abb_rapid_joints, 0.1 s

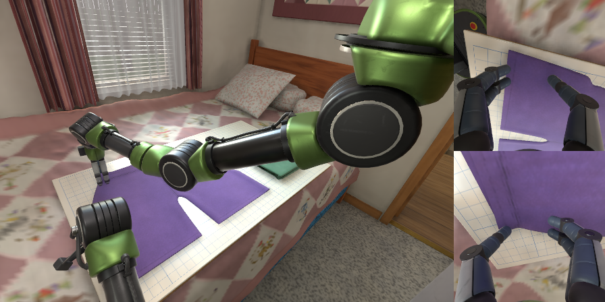R joints 6 50 46 -22 -63 -144, 790 -327 64, -2 1 -100, -79 61 2, 59, tips 0 -39 145, 12 38 146, -12 38 147. L joints -36 15 104 -11 -82 -165, 509 -69 59, -2 0 -100, 95 -33 -2, 60, tips 0 39 145, 12 -38 147, -12 -38 147. Torso joints 472. Base. Camera 182 137 614, 24 -82 -53, -94 -33 9
T_ROB_R: MoveAbsJ [5.6,50.4,45.7,-22.0,-63.2,-144.1], vmax, fine, tool0;
T_ROB_R: g_MoveTo 59.3;
T_ROB_R: Set_thumb [0.0,-38.7,145.3];
T_ROB_R: Set_index [11.5,37.7,146.3];
T_ROB_R: Set_middle [-11.5,37.7,146.6];
T_ROB_L: MoveAbsJ [-36.3,15.0,104.3,-10.8,-81.7,-164.7], vmax, fine, tool0;
T_ROB_L: g_MoveTo 59.9;
T_ROB_L: Set_thumb [0.0,38.9,145.4];
T_ROB_L: Set_index [11.5,-38.1,146.8];
T_ROB_L: Set_middle [-11.5,-38.1,146.8];
Set_torso [472.0];
Set_base [0.0,0.0,0.0];

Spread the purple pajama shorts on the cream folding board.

T_ROB_R: MoveAbsJ [5.8,52.0,40.1,-22.3,-59.2,-142.4], vmax, fine, tool0;
T_ROB_R: Set_thumb [0.0,-38.3,145.3];
T_ROB_R: Set_index [11.5,37.3,146.3];
T_ROB_R: Set_middle [-11.5,37.3,146.6];
T_ROB_L: MoveAbsJ [-36.5,14.6,103.3,-11.3,-80.5,-163.9], vmax, fine, tool0;
T_ROB_L: g_MoveTo 59.7;
T_ROB_L: Set_thumb [0.0,39.2,145.5];
T_ROB_L: Set_index [11.5,-38.0,146.8];
T_ROB_L: Set_middle [-11.5,-38.0,146.8];
Set_base [0.0,0.2,0.0];
